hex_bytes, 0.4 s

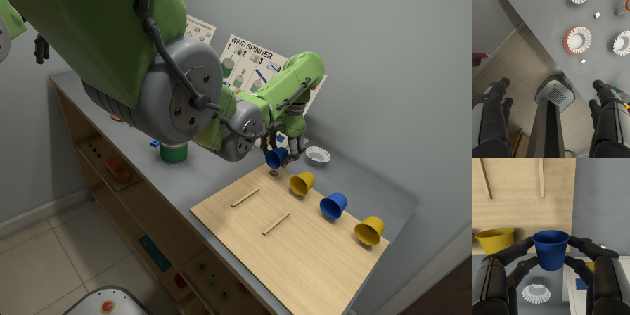R 184 484 619, 0 100 0, -70 0 71, 49, tips 19 -33 146, 18 33 146, -18 28 146, -18 -29 146. L -426 334 771, 0 100 0, 100 0 8, 126, tips 18 74 147, 18 -74 147, -18 -74 147, -18 74 147. Base. Camera 568, 8 63 77, 99 -12 0

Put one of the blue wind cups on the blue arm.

8628FF4CB815811AA5A2B80080080080080080080080080080080F8077FE8037FF800800800000800800800800800800800800800800800800800800800
